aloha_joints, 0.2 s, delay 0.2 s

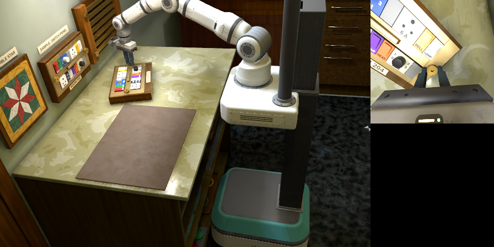R joints 18 64 56 0 60 96, 741 -224 68, 0 -1 -100, 92 -40 0, 25. Torso joints 580. Base. Camera -88 1347 940, 27 -75 -60, -96 -26 -9
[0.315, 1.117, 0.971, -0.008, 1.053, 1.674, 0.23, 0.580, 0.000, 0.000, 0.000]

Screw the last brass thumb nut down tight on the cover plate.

[0.315, 1.111, 0.984, -0.007, 1.036, 1.732, 0.00, 0.580, 0.000, 0.000, 0.000]
